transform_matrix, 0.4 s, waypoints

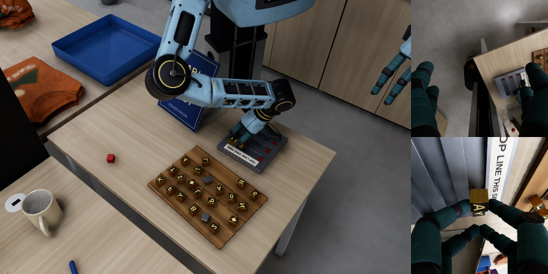R 247 -204 61, -34 -29 -89, 38 -91 15, 16, tips 19 -16 130, 19 16 131, -19 6 127, -19 -6 127. L 511 38 360, 0 0 -100, 0 -100 0, 112, tips 19 66 131, 19 -66 131, -19 -66 131, -19 66 131. Base. Camera 811 -626 836, -59 32 -75, 47 88 0
right matrix: 0.860 0.381 -0.339 0.247 0.289 -0.912 -0.292 -0.204 -0.420 0.154 -0.894 0.061; gripper: 0.016; thumb: 0.019 -0.016 0.130; index: 0.019 0.016 0.131; middle: -0.019 0.006 0.127; ring: -0.019 -0.006 0.127
left matrix: 1.000 0.000 -0.002 0.511 0.000 -1.000 0.002 0.038 -0.002 -0.002 -1.000 0.360; gripper: 0.112; thumb: 0.019 0.066 0.131; index: 0.019 -0.066 0.131; middle: -0.019 -0.066 0.131; ring: -0.019 0.066 0.131
base: 0.000 0.000 0.000

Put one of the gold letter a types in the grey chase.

right matrix: 0.853 0.384 -0.352 0.246 0.308 -0.917 -0.254 -0.203 -0.421 0.109 -0.901 0.050; gripper: 0.001; thumb: 0.019 -0.002 0.125; index: 0.019 -0.006 0.121; middle: -0.019 -0.003 0.122; ring: -0.019 0.003 0.122
left matrix: 1.000 0.000 -0.001 0.511 0.000 -1.000 0.001 0.038 -0.001 -0.001 -1.000 0.360
base: 0.000 0.000 0.001
